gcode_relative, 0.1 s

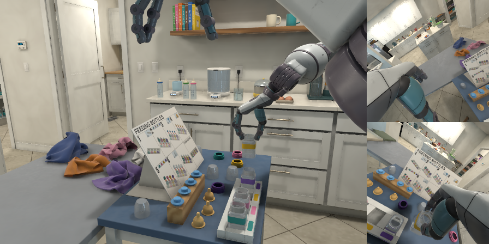R 596 -294 205, 1 0 -100, 100 -7 1, 36, tips 21 27 153, 30 83 155, 5 84 154. L 715 213 567, 0 0 -100, -100 0 0, 119, tips 22 14 152, 30 -130 154, 6 -130 154. Base. Camera 529 785 535, 29 -93 -25, -96 -29 -2

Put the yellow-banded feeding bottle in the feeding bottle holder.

T1 G91 G1 X1.7 Y22.3 Z1.9 A0.0 B0.0 C0.0 S21.2
